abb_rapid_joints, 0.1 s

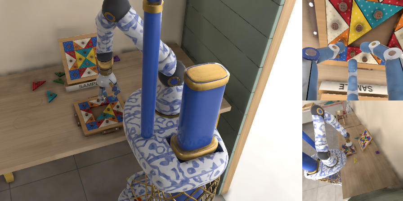R joints -71 34 -36 134 48 27 -73, 307 202 69, -2 0 -100, 38 92 -1, 31, tips 0 -24 146, 21 12 147, -20 12 146. Torso joints 577. Base. Camera -840 502 1107, 68 -31 -67, -39 -92 4
MoveAbsJ [-71.5,33.6,-36.4,134.5,48.5,26.6,-73.2], vmax, fine, tool0;
g_MoveTo 31.1;
Set_thumb [0.0,-23.7,146.3];
Set_index [20.5,11.9,146.5];
Set_middle [-20.0,11.8,146.2];
Set_torso [577.2];
Set_base [0.0,0.0,0.0];

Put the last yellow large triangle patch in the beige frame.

MoveAbsJ [-61.8,35.0,-35.5,130.0,45.1,29.0,-89.1], vmax, fine, tool0;
g_MoveTo 31.7;
Set_thumb [0.0,-23.2,146.3];
Set_index [20.6,12.0,146.5];
Set_middle [-20.1,12.0,146.1];
Set_torso [575.8];
Set_base [-0.1,-0.1,0.0];
